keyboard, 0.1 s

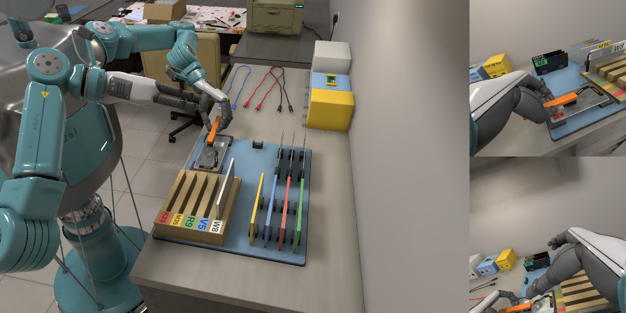R -126 331 585, 55 52 65, 79 -8 -60, 96, tips 15 -11 123, 21 104 125, 4 105 125. L -62 534 753, -4 86 -51, -98 6 18, 10, tips 17 -36 122, 23 -62 124, 5 -61 123. Base. Camera 586, 0 65 76, 100 0 0

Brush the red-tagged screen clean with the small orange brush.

R> d9 f4 s4 k2 q1 j1 x17 thumb 0 1 0 index 0 -3 1 middle 0 -2 0 L> f3 w1 x10
